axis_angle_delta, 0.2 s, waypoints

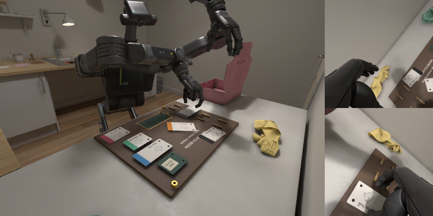R 445 191 820, 0 0 -100, 93 36 -1, 51, tips 15 14 124, 23 80 125, 6 80 125, -10 40 66, -21 39 59. L 542 210 1067, 0 0 -100, -100 0 0, 96, tips 15 12 123, 21 -106 124, 4 -106 125, -13 -107 122, -28 -104 102. Camera 1016 -289 1121, -79 44 -42, 47 88 4

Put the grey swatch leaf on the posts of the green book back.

right position: 0.0 0.2 -1.4; rotation: 0.86 -0.50 0.05 0.3; thumb: 0.0 0.1 0.0; index: 0.0 0.0 0.0; middle: 0.0 0.0 0.0; ring: 0.0 0.0 0.0; little: 0.0 0.0 -0.1
left position: -0.1 -0.1 0.0; rotation: 0.82 -0.54 -0.20 0.1
